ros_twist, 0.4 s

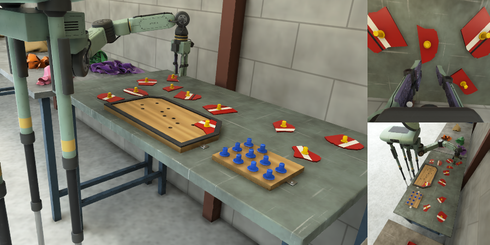R 785 -56 80, 0 0 -100, 8 100 0, 34. Base. Camera -447 -1044 446, 74 56 -37, 62 -78 6

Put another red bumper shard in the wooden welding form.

twist: {linear: {x: 0.151, y: 0.179, z: -0.003}, angular: {x: -0.01, y: 0.00, z: 0.70}}
gripper: {position: 0.034}
cmd_vel: {linear: {x: 0.000, y: 0.000}, angular: {z: 0.000}}
